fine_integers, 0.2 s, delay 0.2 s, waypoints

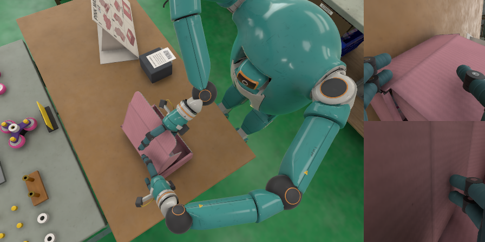R 590 56 1012, 83 7 -56, -56 -5 -83, 64, tips 0 -42 145, 12 39 147, -12 39 147. L 631 93 908, 2 -80 -59, -16 -59 79, 82, tips 0 50 145, 12 -49 146, -12 -49 147. Base. Camera 651 272 1678, -26 -32 -91, -85 53 5
59025,5568,101186,-16887,15514,-8283,6362,0,-4162,14550,1151,3914,14687,-1152,3906,14689,63093,9323,90774,22020,-1694,1112,8198,0,5012,14545,1151,-4886,14644,-1151,-4907,14688,0,0,0

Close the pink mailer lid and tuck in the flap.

59317,5585,99207,-15673,14304,-9344,4377,0,-3534,14460,1152,3306,14589,-1151,3296,14592,63069,9414,90754,22007,-1676,1093,8133,0,5016,14547,1152,-4920,14643,-1152,-4849,14682,14,53,-4
